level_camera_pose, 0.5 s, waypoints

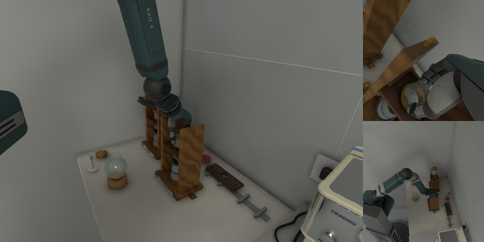R 9 346 620, 2 100 -1, 68 0 73, 42, tips 16 15 125, 21 72 125, 4 72 125. Base. Camera 540, 2 41 91, 100 -4 0
R502587405502600499568500573042t500500500i500500500m500500500 B500500500

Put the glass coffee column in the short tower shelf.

R502580405502600499568500573067t500491500i500514500m500515500
